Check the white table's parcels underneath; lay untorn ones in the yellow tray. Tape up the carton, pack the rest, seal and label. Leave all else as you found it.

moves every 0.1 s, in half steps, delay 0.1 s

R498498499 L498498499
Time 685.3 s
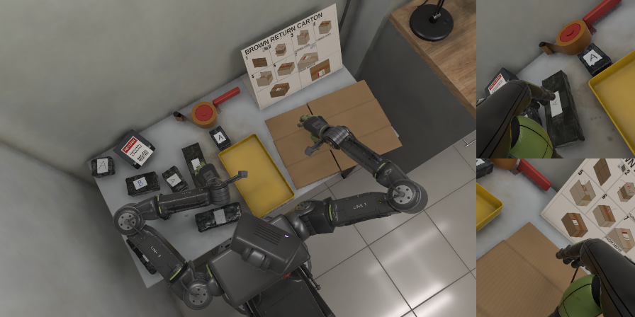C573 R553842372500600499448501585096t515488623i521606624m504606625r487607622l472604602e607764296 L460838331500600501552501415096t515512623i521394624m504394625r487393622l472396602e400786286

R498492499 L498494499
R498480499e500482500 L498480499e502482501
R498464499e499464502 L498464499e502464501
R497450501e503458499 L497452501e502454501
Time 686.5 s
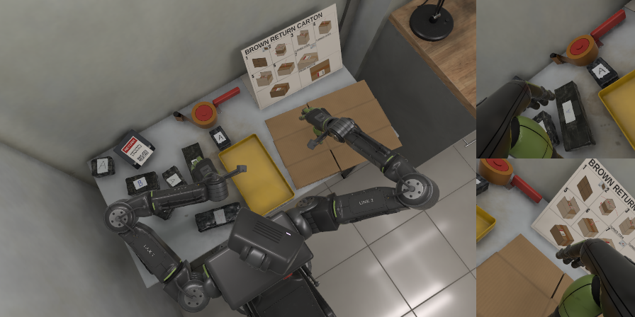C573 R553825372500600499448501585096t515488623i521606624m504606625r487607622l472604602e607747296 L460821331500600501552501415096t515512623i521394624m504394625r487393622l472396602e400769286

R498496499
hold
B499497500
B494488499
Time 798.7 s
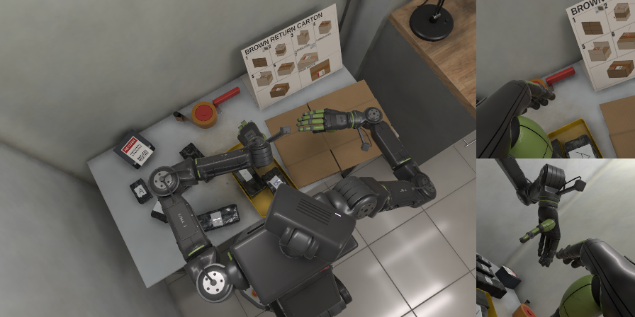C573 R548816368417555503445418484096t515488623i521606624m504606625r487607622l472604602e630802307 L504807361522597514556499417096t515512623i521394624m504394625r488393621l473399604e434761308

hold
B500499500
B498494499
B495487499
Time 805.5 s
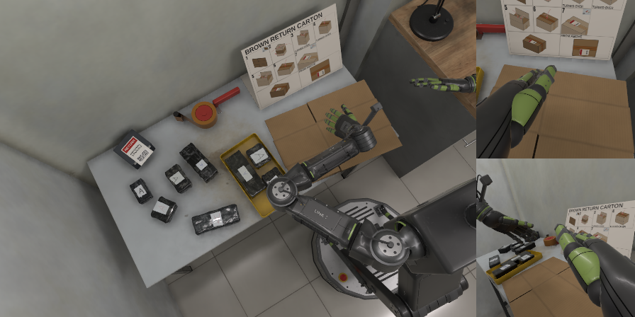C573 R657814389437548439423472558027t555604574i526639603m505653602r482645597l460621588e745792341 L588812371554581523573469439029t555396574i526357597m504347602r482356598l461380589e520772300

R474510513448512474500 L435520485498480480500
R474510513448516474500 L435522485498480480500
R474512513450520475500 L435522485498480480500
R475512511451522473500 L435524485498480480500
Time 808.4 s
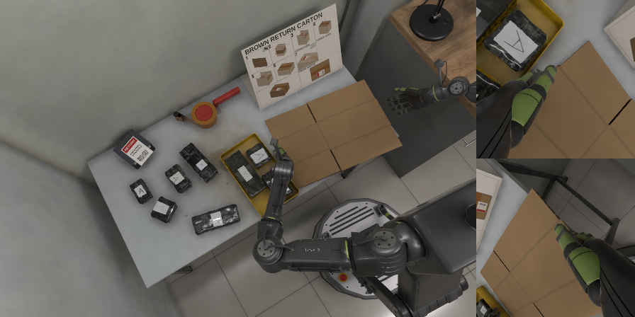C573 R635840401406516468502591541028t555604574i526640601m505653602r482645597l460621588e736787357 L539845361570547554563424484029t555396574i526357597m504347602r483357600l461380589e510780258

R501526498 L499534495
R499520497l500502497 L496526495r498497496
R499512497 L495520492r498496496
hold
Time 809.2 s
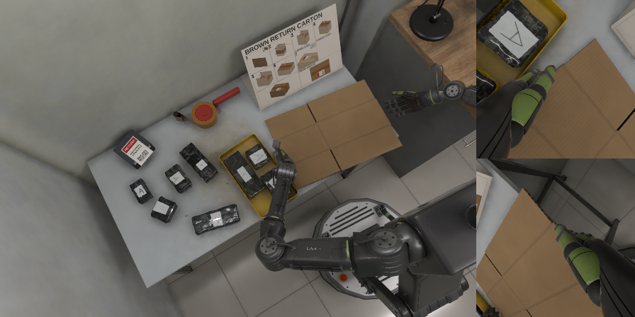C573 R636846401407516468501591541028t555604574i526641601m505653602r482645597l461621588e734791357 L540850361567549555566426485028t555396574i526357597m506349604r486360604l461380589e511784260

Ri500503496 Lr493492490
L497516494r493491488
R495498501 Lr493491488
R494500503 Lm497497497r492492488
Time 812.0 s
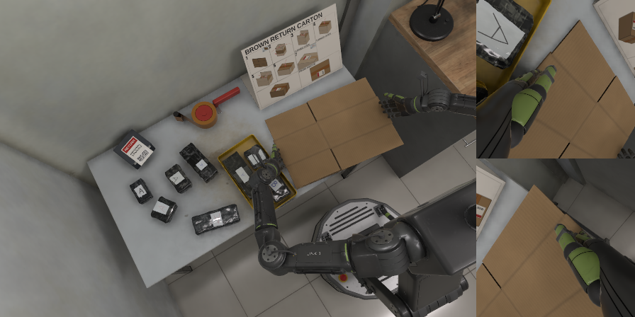C573 R621841395410539483525581553029t555604574i527640601m504656599r483644598l461621588e728790362 L536844358588514544532413464031t555396574i526356597m505344599r481355596l460380588e514790256

R479502492503504495500m500496503 L510506499508508479500m500506506r495501501
R487500495504504493500i500503496m499510489l499504495 L503502495505506484500m499500500r496498498
R490498494505506491500m499512487 L503502495504506486500m499497497
R490500494505506491500 L503502495504506486500m499497497r497497497
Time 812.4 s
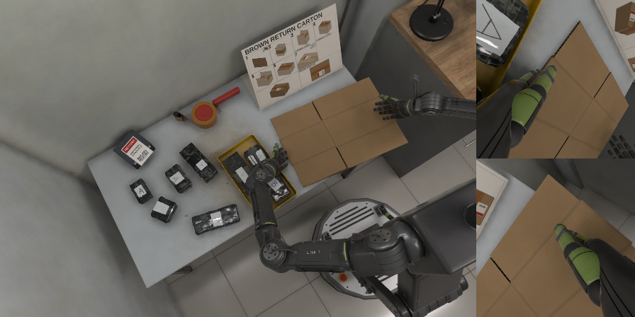C573 R616842393411544486530578555024t555604574i526640601m504645611r482645597l461619590e724793363 L537844358591505541522411459026t555396574i526356597m505353609r480360603l460380588e516794257

R489498496505504491500m500506493 L503502495503506488500m499497497
R489494496503504495500 L505502496502504489500m499496496r498497496
R490488494 L508502498m498495495r498496495
R491484495 L512502500m498495494r498495494
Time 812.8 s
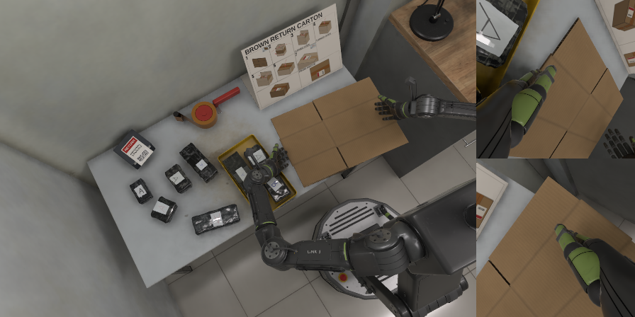C573 R613841392413549490536575556027t555604574i526641601m504650606r482645597l461621588e720796364 L537844357592499539517411457027t555396574i526356597m506352607r481359602l460380588e517796259

R493482496501498503500 L513502501500502496500m498494494r499494493
R493482496 L513504501m497494493r499494493
R495484497499498502500 L512506500m497494492r499494493
Lm496493490r499494493
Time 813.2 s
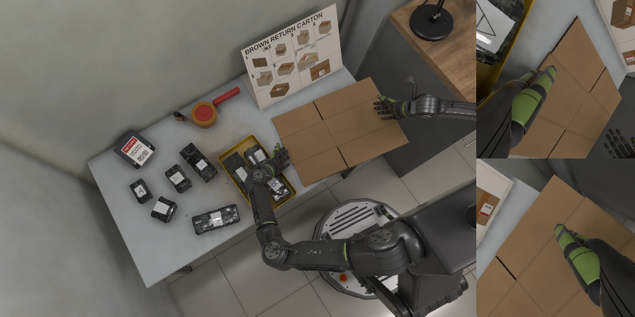C573 R612838391413547490534575556027t555604574i526641601m504650606r482645597l461621588e719796365 L538843358592498538516411457029t555396574i526356597m506348604r481357599l460379588e517796259

Lm496494492r499494493
Ri500499500
Ri500503496 Lm496494492r499494492
Lm495494492
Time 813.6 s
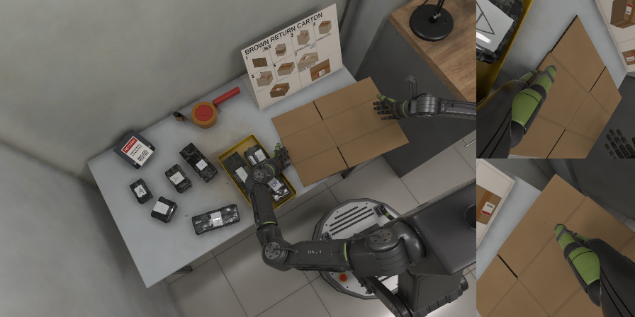C573 R611837391413547489534575556026t555604574i526639602m504650606r482645597l461621588e719795365 L539843358592498538516411457029t555396574i526356597m506347603r482356599l460379588e517796259

Lm495494491r499494492
R503500499
R504500500 Lm494495491
Lm494495491
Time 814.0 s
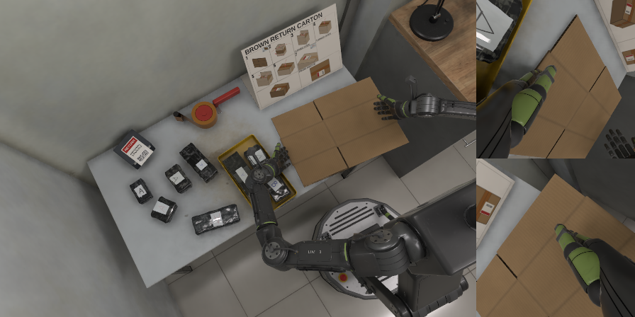C573 R612837391413547489534575556027t555604574i526641601m504650606r482645597l461621588e719795365 L539843358592498538516411457029t555396574i526356597m506347603r482355598l460379588e517796259

Ri500499500 Lm494495491
Ri501503496 Lm494495490
Lm494494489l500498497
R497500501501502498500 Lm493493487r500494492
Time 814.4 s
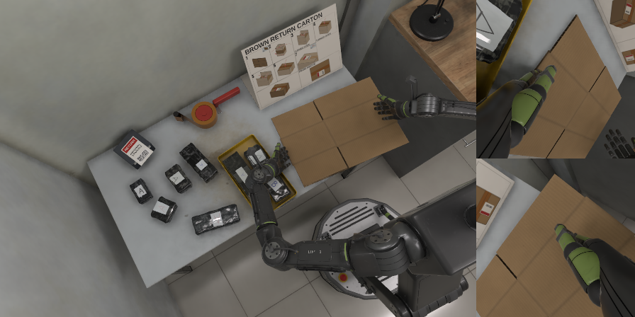C573 R612837391413547489534575556026t555604574i526639602m504650606r482645597l461621588e719795365 L539843358592498538516411457030t555396574i526356597m505347602r482355598l460379588e517796259

R496502500503504495500e486500508 Lm494495490
R492504498503506490500 Lm495496494
R488504500504506489500i500499500l500499500
R487504499504506489500i500503496 Lm495496496
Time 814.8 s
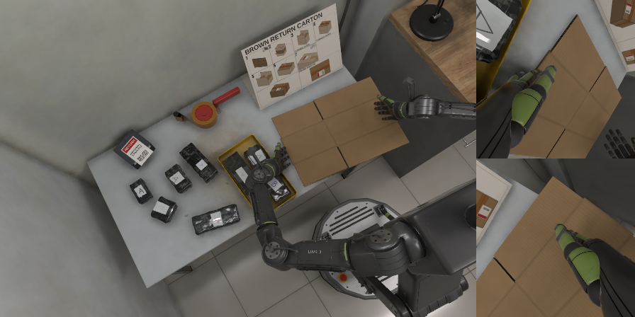C573 R611838391415552493539572557027t555604574i527641600m504650606r482645597l461621588e717796366 L539843358592498538516411457030t555396574i526356597m504345596r483355597l461379588e517796259

R489504498504506489500 Lm495497497r498494492
R491504499504506489500l499504495 L503508499499502497500m496497497
R491502499503506490500 Lm496497497
R493502500503504495500i500499500 Lm496497498r498494492
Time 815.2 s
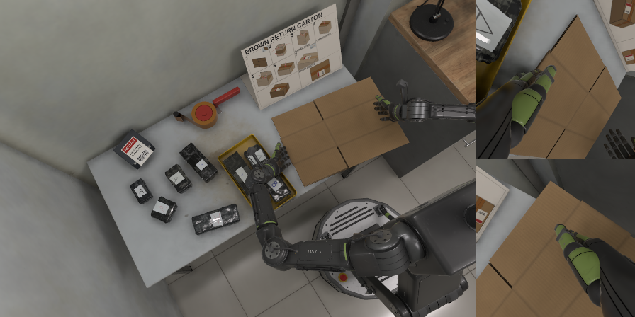C573 R609840391419559499548567557027t555604574i526641600m504650606r482645597l461619590e711797368 L539843358592498538516411457030t555396574i526356597m503345598r483355597l461379588e517796259

Ri500503497
Lm497498498
Lm497496495
R503498499i500500499 Lm497497497
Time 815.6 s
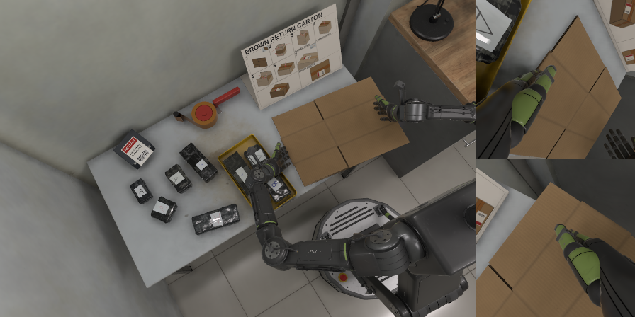C573 R608840391420560500550565557027t555604574i526642599m504650606r482645597l461621588e708798368 L539843358592498538516411457030t555396574i526356597m503345600r482355598l461379588e517796259

R529494510493494508500i500500499 L509508501495496509500
R565488524485486521500i500500499 L519510504490488522500m498498498
R590484532480482530500i501503496 L522508506484482530500
R600480536478482533500 L522506506483480536500m498499498
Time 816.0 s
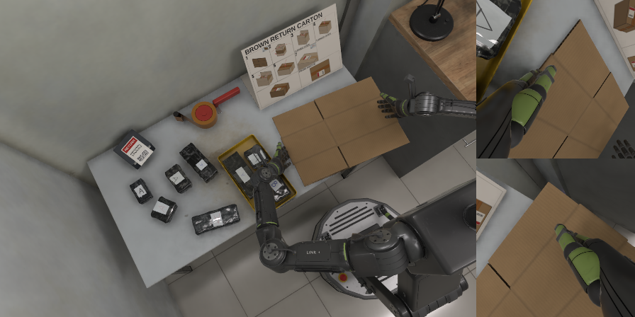C573 R617838394415552491539574555026t555604574i526640602m504650606r482645597l461621588e718795366 L541844360590510543528412463030t555396574i526356597m504347602r484356598l461379588e516793257

R598478539480482534500e586462453 L521504508483480536500
R593480539481482535500m500503496e560492450 L521502508484480535500m498498497r496495493
R591486535482482534500i500503496e535516453 L523498509485480533500m501500500e492476530
R563516523487486525500e507532469 L515498509490484524500m502501501r499502503e496488526
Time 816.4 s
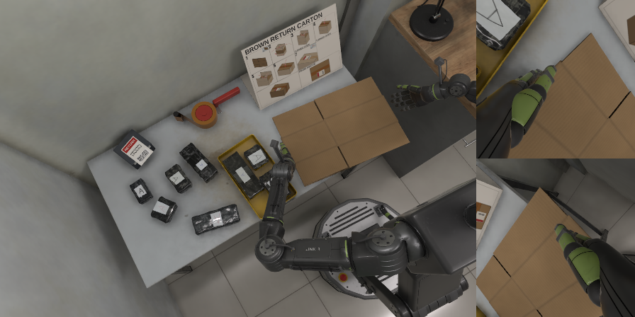C573 R637834402407526473511589545027t555604574i527640601m504650606r482645597l461621588e736787357 L546847362575539553556420480031t555396574i526356597m502345599r481349590l461379588e512785259

R528558507495492513500 L508502507497492512500m503502502r502505507
R504564500 L503510499500498504500r502505507
R499546497500500500500 L501510498m501500501
R498524496 L501510498r501502502
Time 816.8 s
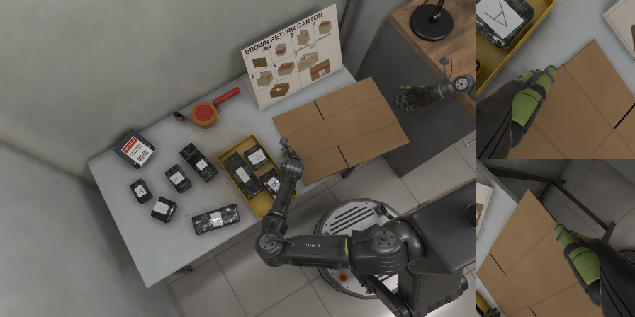C573 R643844405407516467501591541027t555604574i526640601m504650606r482645597l461621588e736794352 L547848363568547555564425485030t555396574i526356597m504346601r482354596l461379588e511784262

R498512496 L503508499
R490506494499500502500 L512506503r500500499
R477502488498498503500 L525504508r499500500
R470496487 L527502509501502494500r498501502
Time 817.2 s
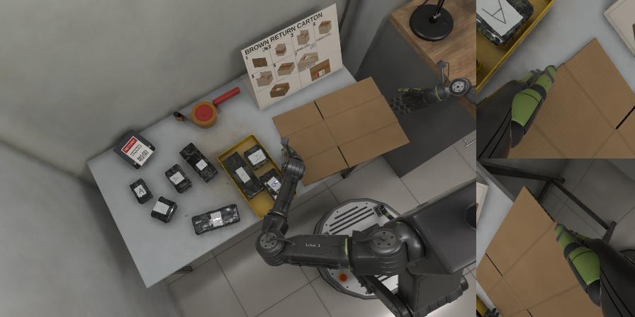C573 R641847403407515467500592540027t555604574i526641601m504650606r482645597l461621588e734797352 L549850364568548556565425485030t555396574i526356597m505346602r484354595l461379588e512785263

R471490485501500503500 L522500506504504489500r497501502
R475482483505500503500m500502497 L512498495508512479500m500504504r497503503
R479476481506500501500 L500494488513518466500m500504504r497505506e500502477
R478474482506500501500m501496504r500499501 L494492487516518461500r496507508e506518471
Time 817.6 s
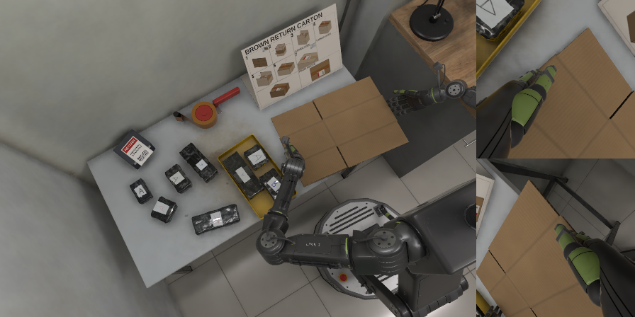C573 R637845401407516468501590543030t555604574i526641601m504656598r482646596l460621588e733797352 L550848364574542553559421481032t555396574i526356597m505342596r484350591l461379588e512786264

R477478484504500500500m501495505r500498502l500499500 L495496488515518463500r495507508e512528477
R474486485503502499500m501494505 L503500495512514468500m499507509e513528487
R472492488503502499500i500499500r500497503 L510502499511510474500m499508509r495507508
R474498489502502497500i500503496m500494505r500497504l499504495 L516504500509510477500m500508510
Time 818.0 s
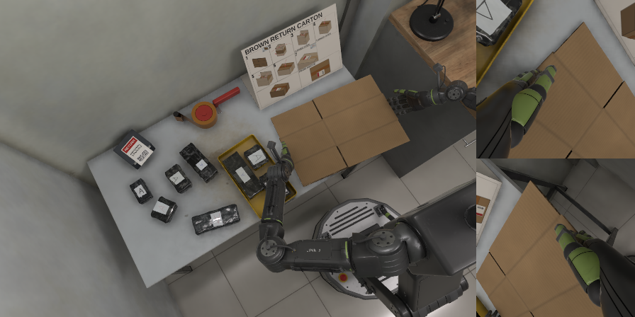C573 R635842400407522472506588548031t555604574i526641601m504658596r482648594l461618591e735794352 L546845362583526549544415471032t555396574i526356597m504342596r483352593l460379588e513787259

R474496489502504497500m501492508r500495506 L518506501509510477500m500509510r496507508
R475496487502504497500m501489511r500494507 L519506500509510477500m500509510r496508508l500498497
R473498486501502498500m501491511r500493509 L519506500508510479500m500508509r496508509
R471498485503502499500m500491511r500493509 L521506501507510476500
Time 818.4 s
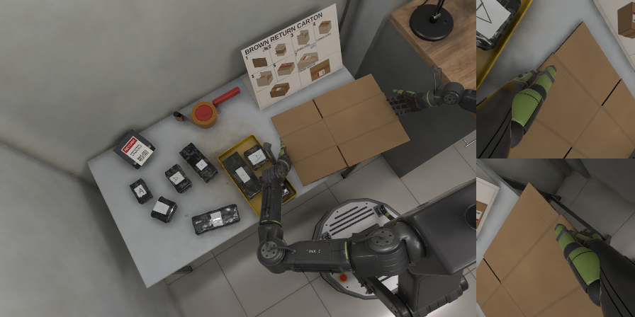C573 R632842399408531477516585551030t555604574i526641601m504657595r483648593l461620588e734794354 L544845361586521547539414467031t555396574i526356597m504344598r483354596l461379588e513788257

R470496484503502499500m500491512r500492510 L522506502507510476500m501507508r496508508l499498497
R470496484501502498500i500499500m500486515 L523506500507510476500r496508508
R469498486500502500500i501503496m501488514r500490512 L523506500507510476500m501508509
R467498485502502501500m501487515r500489513 L524506503508510475500
